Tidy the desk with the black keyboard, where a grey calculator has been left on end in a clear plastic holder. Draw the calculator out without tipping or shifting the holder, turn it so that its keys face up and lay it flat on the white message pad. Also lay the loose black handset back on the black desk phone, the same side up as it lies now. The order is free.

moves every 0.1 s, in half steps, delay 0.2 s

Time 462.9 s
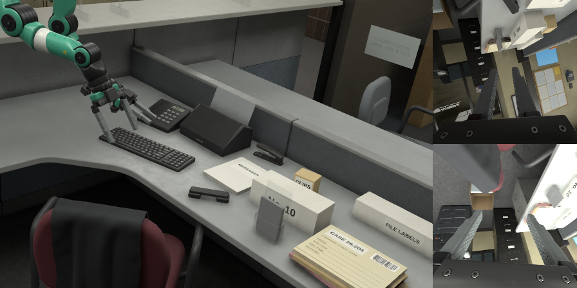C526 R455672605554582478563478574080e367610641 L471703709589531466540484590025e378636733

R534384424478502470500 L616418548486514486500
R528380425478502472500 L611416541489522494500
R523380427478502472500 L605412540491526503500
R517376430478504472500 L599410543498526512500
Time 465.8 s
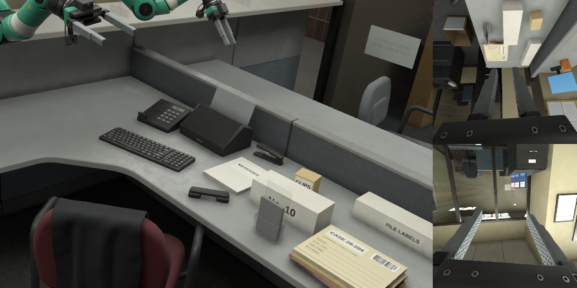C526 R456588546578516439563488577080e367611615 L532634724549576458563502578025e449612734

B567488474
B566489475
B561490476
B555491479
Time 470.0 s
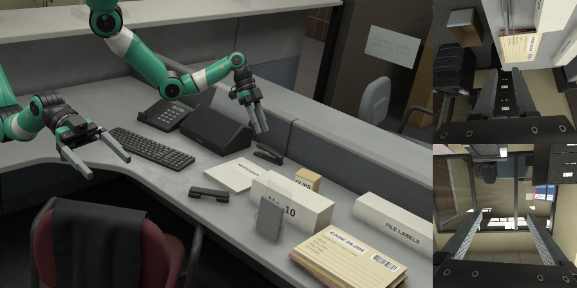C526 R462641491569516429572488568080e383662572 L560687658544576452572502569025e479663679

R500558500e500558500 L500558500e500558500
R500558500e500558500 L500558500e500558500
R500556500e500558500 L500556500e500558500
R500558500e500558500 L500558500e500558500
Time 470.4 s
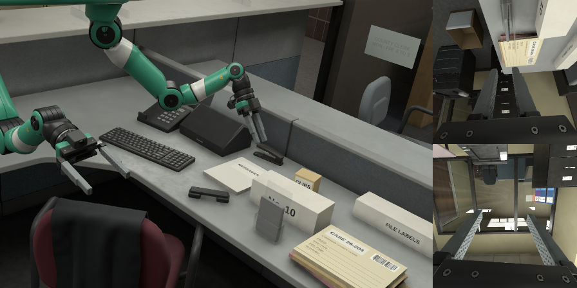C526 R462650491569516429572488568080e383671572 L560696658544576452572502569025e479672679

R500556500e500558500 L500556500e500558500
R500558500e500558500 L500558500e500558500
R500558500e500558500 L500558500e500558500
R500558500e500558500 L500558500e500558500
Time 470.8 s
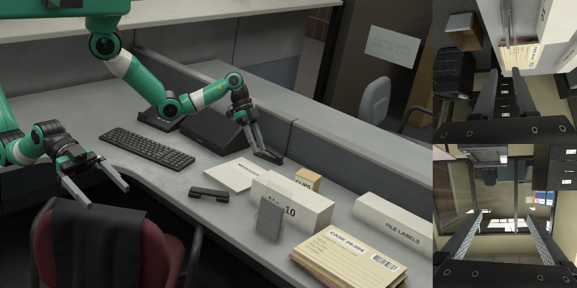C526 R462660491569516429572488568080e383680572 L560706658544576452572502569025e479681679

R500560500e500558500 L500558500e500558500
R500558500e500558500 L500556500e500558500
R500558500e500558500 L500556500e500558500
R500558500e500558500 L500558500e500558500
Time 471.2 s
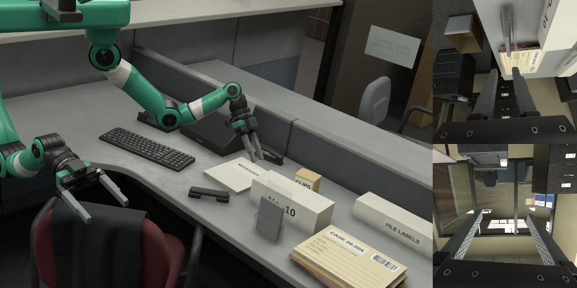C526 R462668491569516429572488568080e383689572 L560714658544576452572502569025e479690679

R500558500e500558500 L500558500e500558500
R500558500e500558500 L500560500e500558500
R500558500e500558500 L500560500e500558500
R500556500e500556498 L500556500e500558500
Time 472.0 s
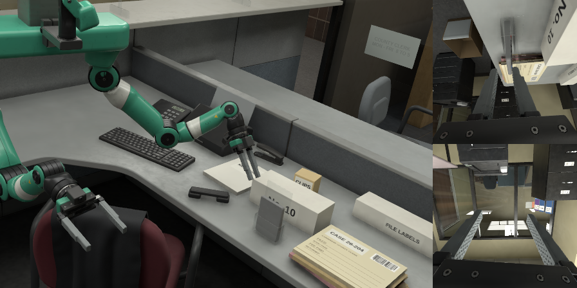C526 R462686491569516429572488568080e383707572 L560732658544576452572502569025e479708679

L500514500
hold
hold
hold
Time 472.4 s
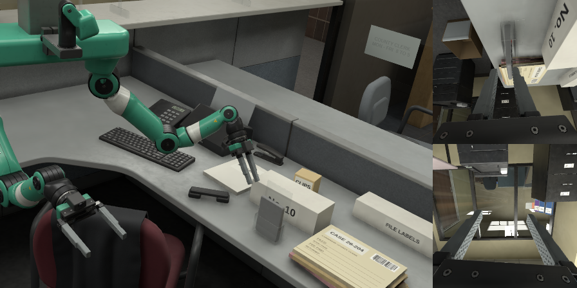C526 R462688491569516429572488568080e383710572 L560734658544576452572502569025e480712679

hold
L514508490507496495500
L530516478511490492500
L539524468512490490500
L540526464
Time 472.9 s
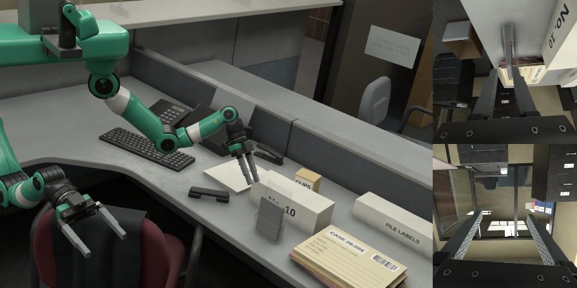C526 R462688492569516429572488568080e383710572 L561735657546577455571499570025e480712678

L535524467
L533522469
L529526472
L526530476
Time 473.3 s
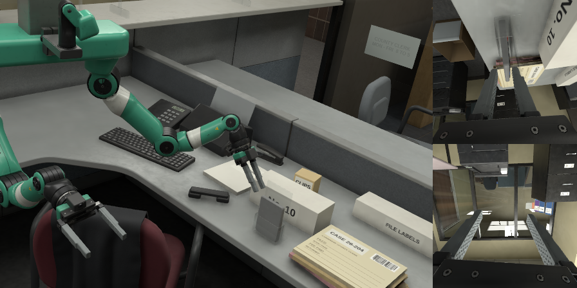C526 R462688491569516429572488568080e383710572 L567739652549577459569495572025e481711674

L521534479
L519534481
L517532482
L515528484
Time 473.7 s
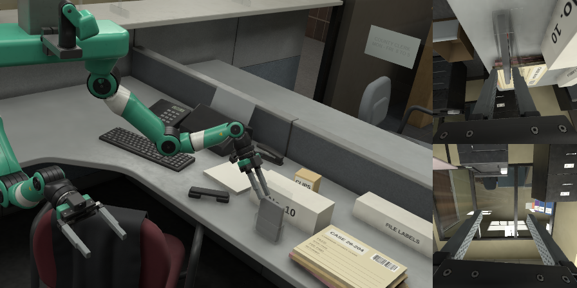C526 R462688491569516429572488568080e383710572 L571743648549577459569495572025e482710672

L512524488500500500500
L509518491500500500497
L507512493500500500497
hold
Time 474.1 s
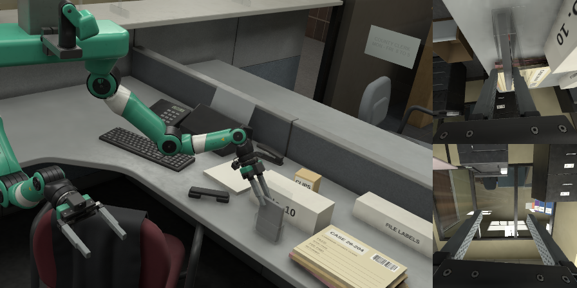C526 R462688491569516429572488568080e383710572 L573748646549577458569495572025e483708671

L502504498500500500497
L500502500500500500497
L500500500500500500497
L500500500500500500497
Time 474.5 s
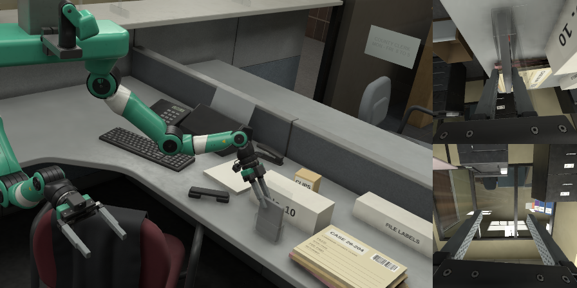C526 R462688491569516429572488568080e383710572 L574749645549577459569495572019e484708670

L500500500500500500497
L500500500500500500497
L500500500500500500497
L500500500500500500497
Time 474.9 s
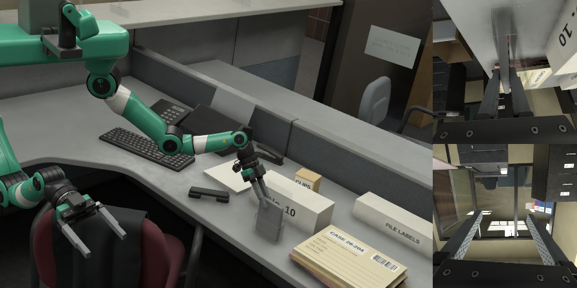C526 R462688491569516429572488568080e383710572 L574749645549577459569495572014e484708670

hold
L500500500500500500497
L500500500500500500497
L500500500500500500497
L500500500500500500497
L500498500500500500497
L500490500498500500497
L500478500498500500497
L502462500498500500497
L502450500500500500497
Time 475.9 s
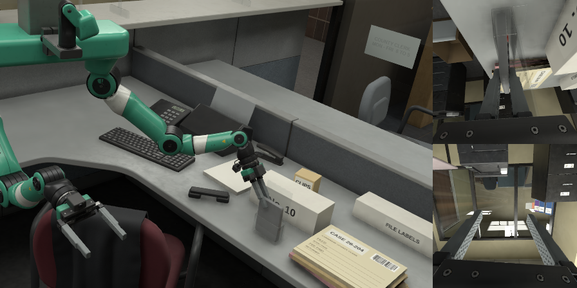C526 R462688491569516429572488568080e383711572 L574748645549576458569495572013e484708671

L502440500500500500497
L500436500500500500497
L500434498500500500497
L500432498500500500497
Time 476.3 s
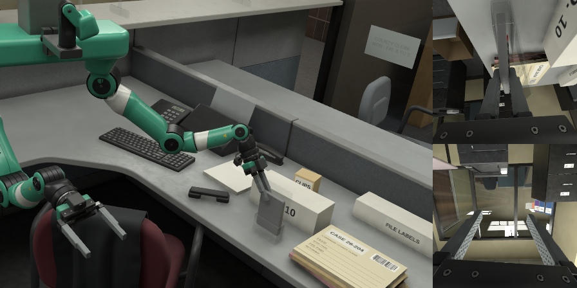C526 R462688491569516429572488568080e383710572 L574740645549576458569495572013e485706671

L500434498500500500497
L498436498500500500497
L489444494498500500497
L477452488498500500497
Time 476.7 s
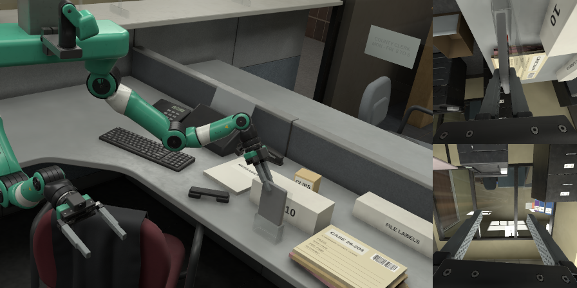C526 R462688491569516429572488568080e383711572 L574729645549577458569495572013e488703670

L477468488500500500497
L485482492500500500497
hold
hold
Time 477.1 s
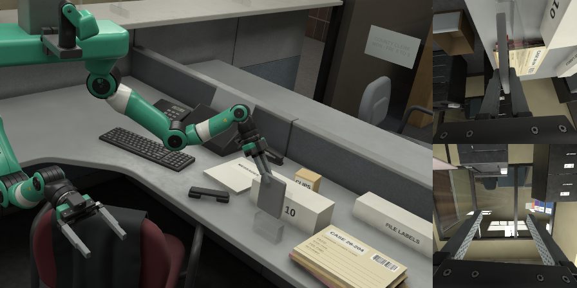C526 R462688491569516429572488568080e383710572 L571723643549577458569495572013e488703670

L500500500500500500497
L500500500500500500497
L496498501500502500497
L476496512498508498497
L451492527499516496497
L421490551501524492497
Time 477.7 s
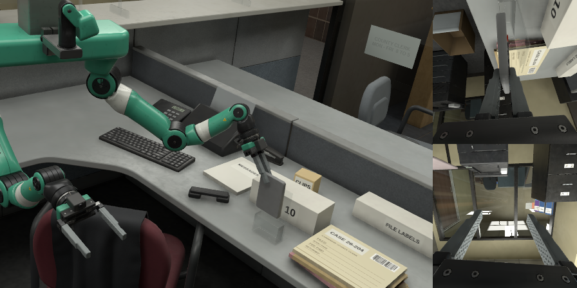C526 R462688491569516429572488568080e383710572 L570723644549576458570495572013e487703670

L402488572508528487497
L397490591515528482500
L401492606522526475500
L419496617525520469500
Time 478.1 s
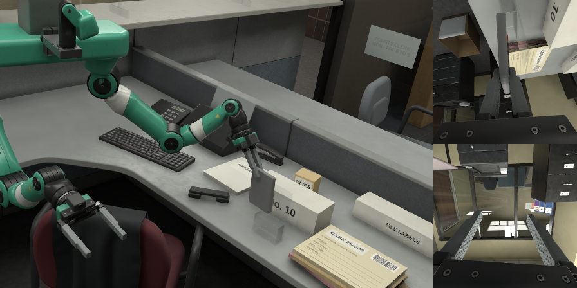C526 R462688491569516429572488568080e383710572 L557721653548575454577489562013e481711677

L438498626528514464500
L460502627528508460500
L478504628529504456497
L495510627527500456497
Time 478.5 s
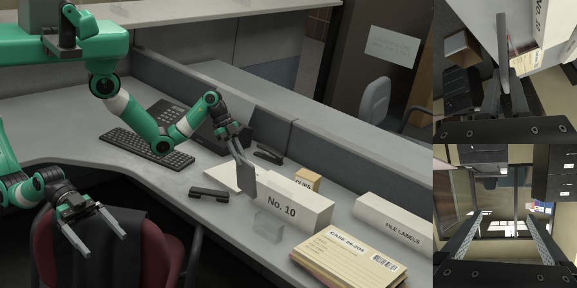C526 R462688491569516429572488568080e383710572 L547720669555572458579470553011e471718685

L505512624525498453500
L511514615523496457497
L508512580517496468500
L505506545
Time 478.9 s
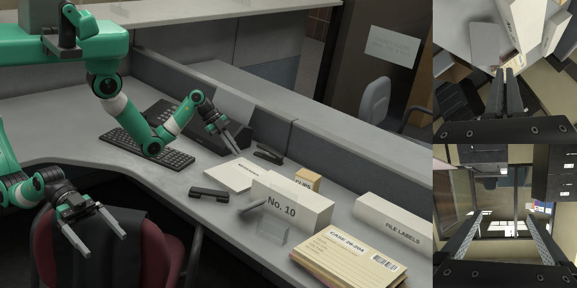C526 R462688491569516429572488568080e383710572 L546722689571562467569445546000e461723690

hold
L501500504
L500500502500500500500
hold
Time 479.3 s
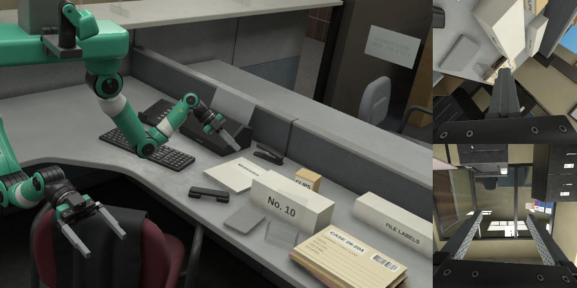C526 R462688491569516429572488568080e383710572 L547723696578556471562435544000e458725690

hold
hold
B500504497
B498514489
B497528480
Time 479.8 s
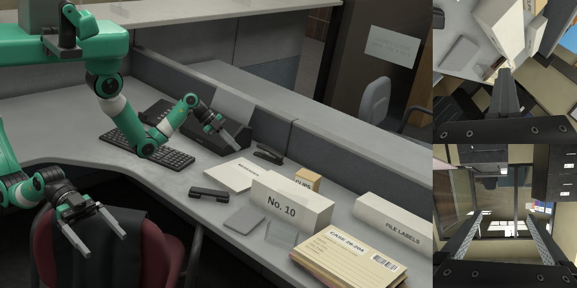C526 R462688491569516429572488568080e383711572 L546723697578556471563436544000e459725690

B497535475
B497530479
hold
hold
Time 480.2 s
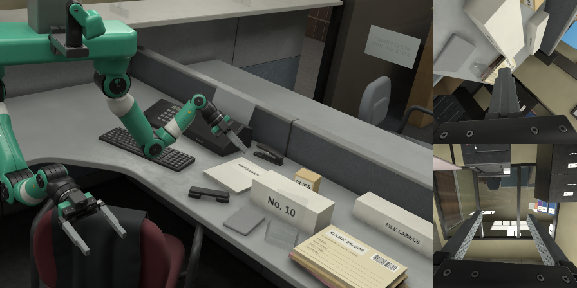C526 R462688495565516426576488564080e388711580 L558723695576556467565435540000e470725693

hold
hold
hold
hold
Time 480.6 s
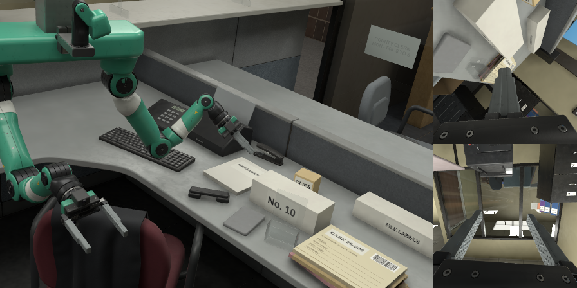C526 R461688495564516425577488563080e388711580 L559723694576556466565436540000e471725694

hold
hold
hold
L502520486499500508500
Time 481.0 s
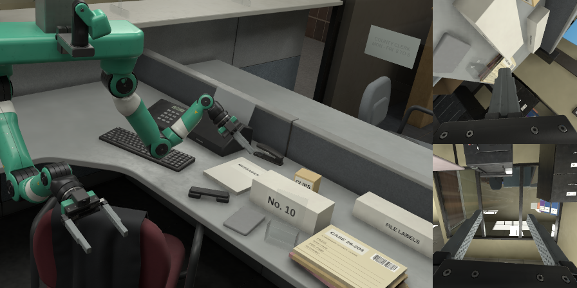C526 R462688495564516425577488563080e388710580 L559723694576556466565436540000e471725694

L505540468497500518540
L506568448495500532540
L508584432494500540540
L508596424493500545540
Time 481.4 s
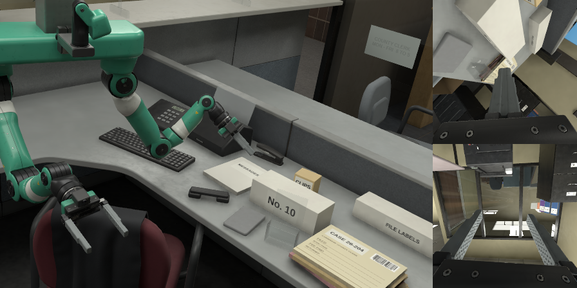C526 R462688495564516425577488563080e388711580 L560726692573559466568439540000e472725692

L506602420493500547500
L505604418492500549500
L501602417492500549500
L497600417495498548500
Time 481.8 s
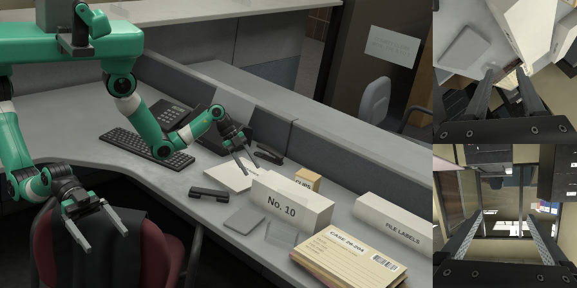C526 R462688495564516425577488563080e388711580 L561741680557573463581459542043e476723687

L494596418495498548500
L492592432496498542500
L491586450497496536500
L492576471498498524500
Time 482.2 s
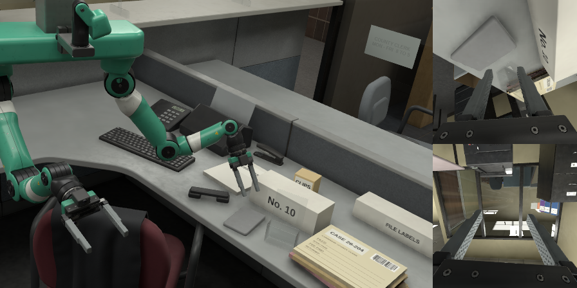C526 R462688495564516425577488563080e388711580 L561757667537584460588482544043e483720682

L496566487500498514500
L499552496
L500542502
L500534502
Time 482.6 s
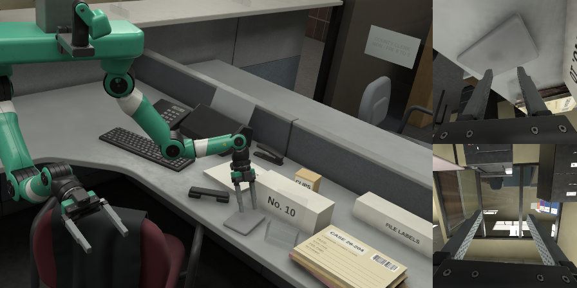C526 R462688495564516425577488563080e388711580 L560769662525588460589495545043e485718681

L500528502
L502518502
hold
hold
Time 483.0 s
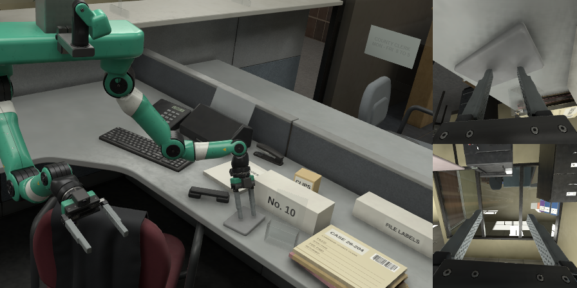C526 R462688495564516425577488563080e388710580 L560774663525588460589495545043e485718681

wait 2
L491506493500508500500
L480506485500518500500
L468506473500530500500
L455506463500540500500
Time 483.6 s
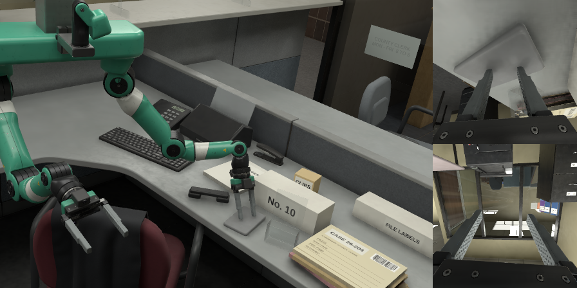C526 R462688495564516425577488563080e388711580 L560774662525588459590495544043e485718681

L450506458500546500500
L448508456500548500500
L452508458500544502500
L457508465502538502500
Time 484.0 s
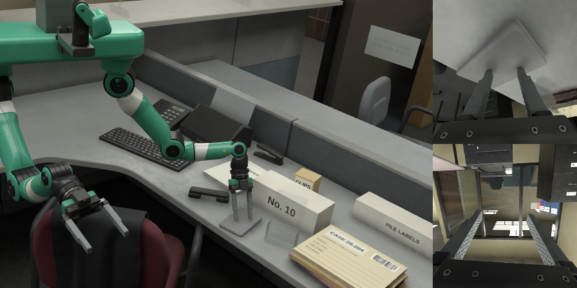C526 R462688495564516425577488563080e388710580 L555774657516588455597495525043e485718680

L464508470502530502500
L469506477500524500500
L478506483500516500500
L485504490
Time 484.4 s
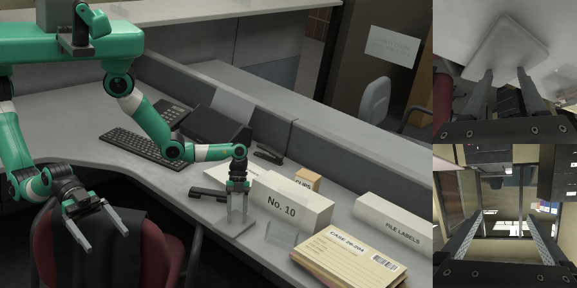C526 R462688495564516425577488563080e388711580 L549774652507588453600495506043e485718678

L491492495
L492478497
L494456497
L498442498
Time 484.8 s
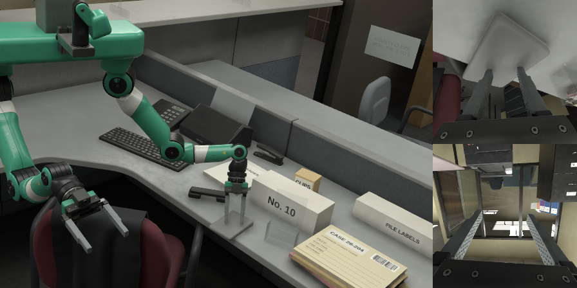C526 R462688495564516425577488563080e388711580 L547774651504588453600495500043e485718677

L498452498
hold
hold
hold
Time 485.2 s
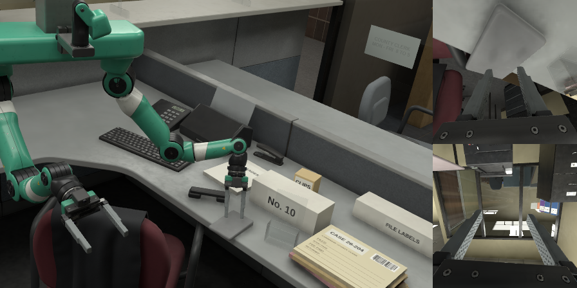C526 R462688495564516425577488563080e388710580 L547766650505588453600495500043e485718677

hold
hold
L499492496492496501500
L496486487484490500497
L489480478472482500500
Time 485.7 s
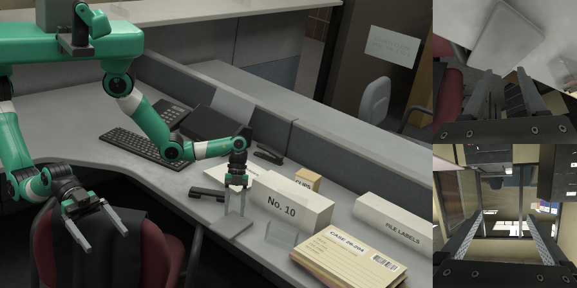C526 R462688495564516425577488563080e388710580 L546765650504588452600495501043e485718677

L484478469466474499500
L477480462462470500497
L474484458461468502497
L473490453459466502500
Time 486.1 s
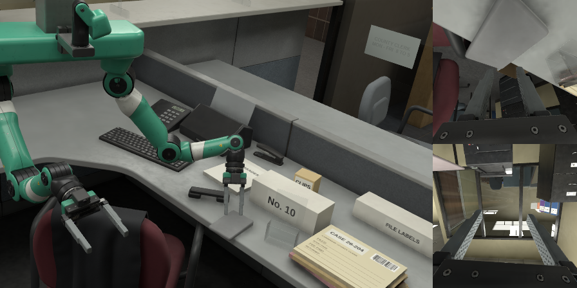C526 R462688495564516425577488563080e388710580 L544762646511579440599496513038e479722679

L473494453459466502500
L471496451459466502500
L469498453459468502500
L471498453457468502500
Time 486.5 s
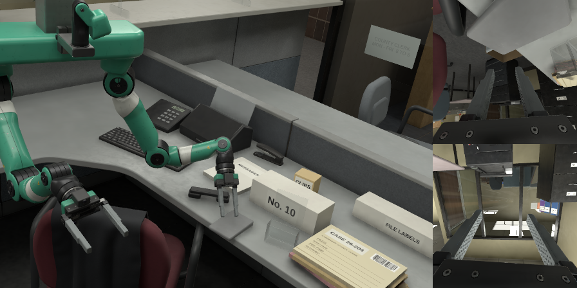C526 R462688495564516425577488563080e388710580 L540761639523565428595502531037e468729678

L470500455457470502500
L472498459455472501500
L471498463455474501500
L473498467453474501500
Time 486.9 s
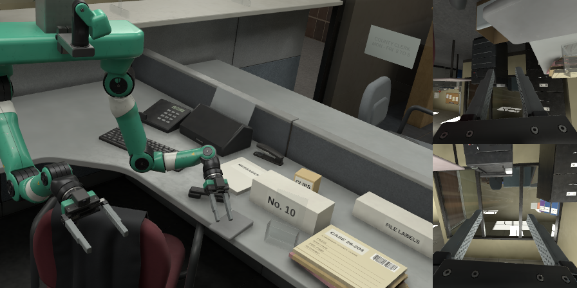C526 R462688495564516425577488563080e388710580 L536761632535548420589511545037e455733677

L474498470453474501500
L476500474453474501500
L479500481455474501500
L480504487455474501500
